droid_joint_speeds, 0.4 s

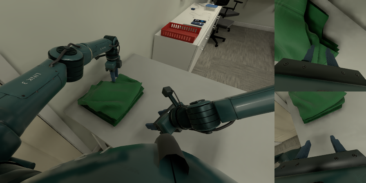R joints 101 29 -125 132 -140 42 -111, 350 -4 931, 31 48 -82, 84 -54 0, 67. L joints 80 12 -106 19 -75 81 -85, 621 263 867, -10 -1 -99, 99 -2 -10, 38. Torso joints 430. Base. Head 12 48. Camera 106 16 1356, 65 14 -74, 21 -98 0

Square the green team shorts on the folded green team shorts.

[0.00, 0.00, 0.00, 0.00, 0.00, 0.00, 0.00, 0.39, -0.01, 0.09, -0.01, 0.19, -0.02, -0.06, 0.10, 0.66, 0.000, 0.000, 0.000, 0.000, 0.00, 0.00]
